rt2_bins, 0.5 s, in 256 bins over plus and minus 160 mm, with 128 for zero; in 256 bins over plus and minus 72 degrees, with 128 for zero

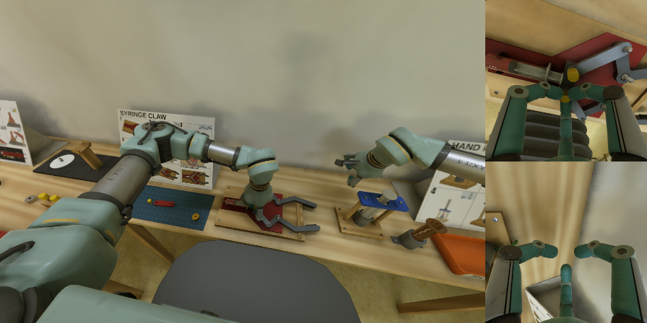R 571 -324 120, 44 -8 -89, 80 -42 43, 29, tips 0 -22 133, 19 11 132, -19 11 133. L 405 16 43, 0 0 -100, 72 -69 0, 9, tips 0 11 131, 12 -7 131, -10 -6 131. Base. Camera 104 13 582, 70 12 -71, 17 -98 0

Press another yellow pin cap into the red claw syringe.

0 128 128 128 128 128 128 203 128 128 128 128 128 128 128 128 128 128 128 132 128 128 128 231 128 143 138 148 116 146 108 117 145 128 128 128
